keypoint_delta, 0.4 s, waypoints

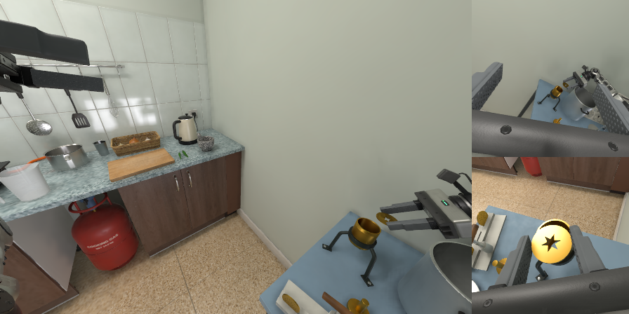R 421 350 301, -72 60 34, 42 0 91, 46. L -193 -1 230, 83 17 53, 56 -29 -78, 110. Base. Camera 559, 0 47 88, 100 0 0

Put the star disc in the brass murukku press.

R474530513502500504498500496 L500500500 B500500500
